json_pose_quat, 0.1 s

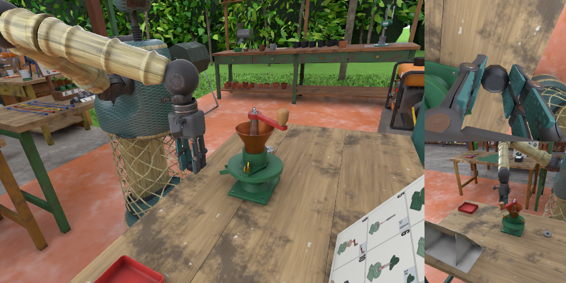R 757 -348 127, 1 0 -100, -98 -20 -1, 33. Base. Camera 1207 -730 453, -63 66 -41, 74 66 -8
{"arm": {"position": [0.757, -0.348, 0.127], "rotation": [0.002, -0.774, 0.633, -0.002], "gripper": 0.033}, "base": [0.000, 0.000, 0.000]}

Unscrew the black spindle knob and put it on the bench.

{"arm": {"position": [0.738, -0.375, 0.078], "rotation": [0.002, -0.691, 0.723, -0.001], "gripper": 0.000}}
